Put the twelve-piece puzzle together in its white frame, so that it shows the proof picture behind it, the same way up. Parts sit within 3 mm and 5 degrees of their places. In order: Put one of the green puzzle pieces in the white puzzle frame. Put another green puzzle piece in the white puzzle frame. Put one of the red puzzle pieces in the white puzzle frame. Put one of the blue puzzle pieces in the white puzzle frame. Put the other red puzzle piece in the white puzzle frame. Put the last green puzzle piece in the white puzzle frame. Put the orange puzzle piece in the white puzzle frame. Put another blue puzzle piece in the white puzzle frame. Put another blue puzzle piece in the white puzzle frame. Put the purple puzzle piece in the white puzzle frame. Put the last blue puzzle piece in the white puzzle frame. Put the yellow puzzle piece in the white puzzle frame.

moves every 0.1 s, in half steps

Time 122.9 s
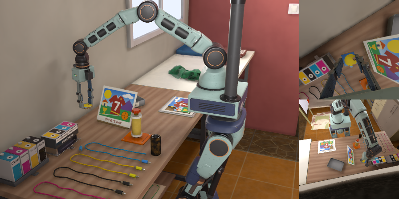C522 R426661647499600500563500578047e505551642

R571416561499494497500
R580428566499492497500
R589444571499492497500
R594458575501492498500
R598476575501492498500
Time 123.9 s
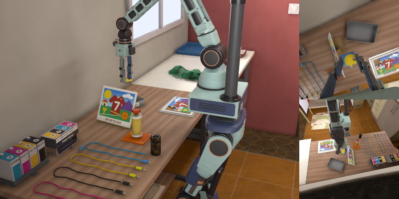C522 R476645683499600500551500586047e541523653

R604540553501492498500
R607548550501492498500
R603554545501494498500
R602562540501494498500
R599568532500492500500
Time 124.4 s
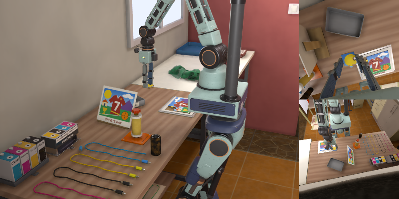C522 R502656695500600500546500589047e548522660

R599574526500492500500
R593578520501494498500
R587584513501496498500
R570580507501496498500
R553572500
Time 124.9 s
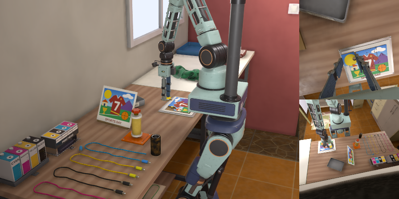C522 R528680701500600499540501592047e548528675

R530556498
R513536499
R504518500500498500500
hold
hold
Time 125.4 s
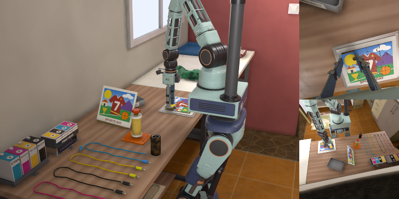C522 R532689701500600499539500592047e545534683

hold
R500500500
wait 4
R500504500
R500508500500502500500
R500510500
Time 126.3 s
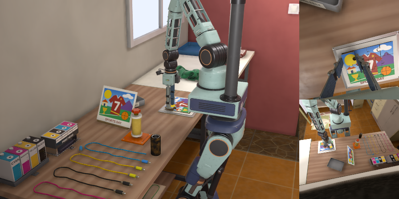C522 R532690701500600499540500592047e545535683

R500510500
R500508500
R500506500
R500502500502502501500
hold
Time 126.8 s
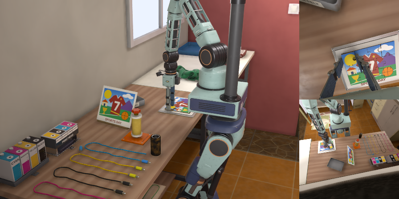C522 R532691701500600500541500591047e544536684

R500500500500500500500
hold
hold
hold
R498500499500500500518
R498498499
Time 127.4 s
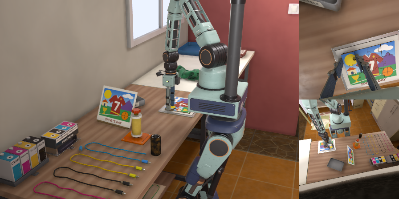C522 R532691701500600500541500591048e544536684

hold
hold
hold
hold
hold
R502480501
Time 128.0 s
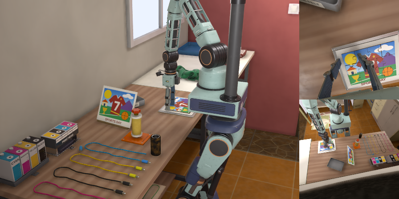C522 R532691701500600500541500591065e544536684

R504454501500500500540
R511420506500500500540
R520398514500500500540
R533400521500500500540
R538416523501500498540
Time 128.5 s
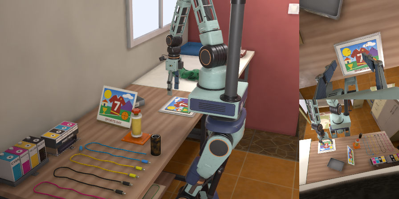C522 R537668704500600501540500591103e558522669

R533448521499500497540
R522476515498500499528
R512494509
hold
hold
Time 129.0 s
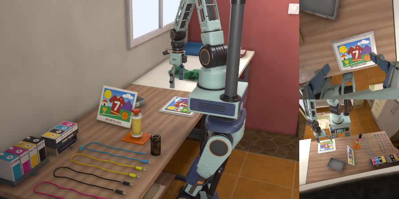C522 R542663707500600500540500591138e563519664

hold
hold
hold
hold
hold
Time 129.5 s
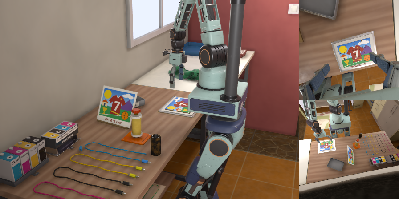C522 R542663707500600500540500591138e563519664

hold
hold
hold
hold
hold
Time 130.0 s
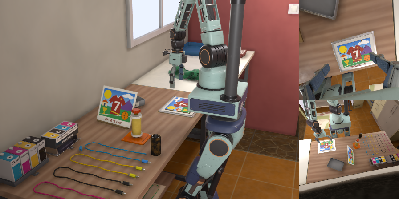C522 R542663707500600500540500591138e563519664

done
